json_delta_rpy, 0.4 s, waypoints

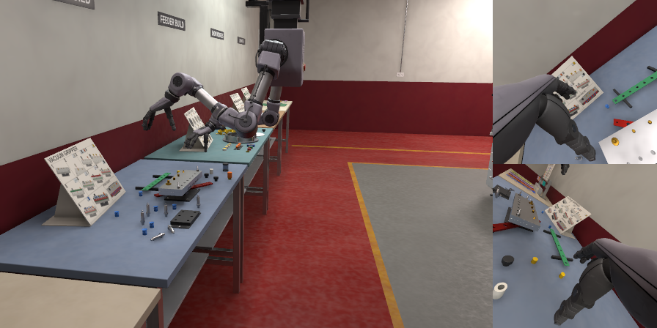R 495 -170 132, 19 26 -95, 59 74 32, 96, tips 15 -12 123, 26 105 124, 5 106 125, -16 106 122, -40 102 103. L 498 375 336, 0 0 -100, -100 0 0, 96, tips 15 12 123, 26 -105 124, 5 -106 125, -16 -106 122, -40 -102 103. Base. Camera -155 2047 615, 16 -96 -24, -99 -17 1

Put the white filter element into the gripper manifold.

{"right": {"position": {"x": -77.6, "y": -58.7, "z": 3.3}, "rotation": {"roll": -15.2, "pitch": 10.6, "yaw": 6.3}, "thumb": {"thumb_x": 0.0, "thumb_y": 0.1, "thumb_z": 0.0}, "index": {"index_x": 0.0, "index_y": -0.1, "index_z": 0.0}, "middle": {"middle_x": 0.0, "middle_y": -0.1, "middle_z": 0.0}, "ring": {"ring_x": 0.0, "ring_y": -0.1, "ring_z": 0.0}}, "left": {"position": {"x": -0.1, "y": 0.0, "z": -0.1}, "rotation": {"roll": 0.1, "pitch": 0.0, "yaw": 0.0}, "index": {"index_x": 0.0, "index_y": 0.1, "index_z": 0.0}, "middle": {"middle_x": 0.0, "middle_y": 0.1, "middle_z": 0.0}}, "base": {"forward": 0.2, "left": 0.0, "turn_left": 0.0}}
